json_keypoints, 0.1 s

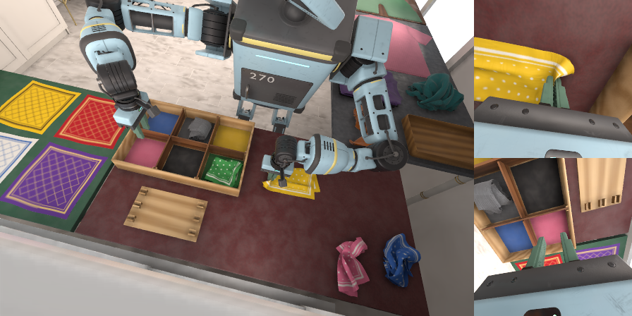R 419 -390 213, 1 1 -100, 100 -1 1, 30. L 377 76 22, 0 -1 -100, 1 -100 1, 3. Base. Camera 785 -43 793, -51 -4 -86, -22 97 9
{"right": {"points": [417.9, -391.1, 332.5, 394.3, -390.0, 212.3, 443.9, -390.3, 212.7]}, "left": {"points": [376.6, 77.0, 142.5, 376.6, 64.9, 22.5, 376.5, 87.8, 22.4]}, "base": [0.0, 0.0, 0.000]}

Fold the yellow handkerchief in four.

{"right": {"points": [418.2, -390.7, 332.5, 394.6, -389.7, 212.3, 444.2, -390.0, 212.8]}, "left": {"points": [375.7, 67.1, 141.8, 375.9, 38.8, 21.8, 375.5, 95.7, 21.9]}}
